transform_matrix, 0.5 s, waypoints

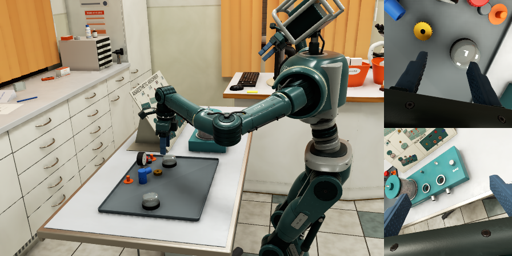R 286 -315 333, 67 32 -67, 4 -92 -39, 110. L 510 344 98, 10 -3 -99, 23 -97 5, 56. Base. Camera -91 1487 659, 37 -86 -35, -93 -38 -4
right matrix: 0.744 0.041 0.667 0.286 -0.234 -0.919 0.317 -0.315 0.626 -0.391 -0.675 0.333; gripper: 0.110
left matrix: 0.969 0.226 0.100 0.510 0.230 -0.973 -0.029 0.344 0.090 0.051 -0.995 0.098; gripper: 0.056
base: 0.000 0.000 0.000

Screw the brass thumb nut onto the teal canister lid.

right matrix: 0.744 0.040 0.667 0.287 -0.234 -0.919 0.317 -0.315 0.626 -0.391 -0.675 0.333
left matrix: 0.868 0.497 -0.009 0.525 0.497 -0.868 -0.003 0.391 -0.009 -0.002 -1.000 0.050
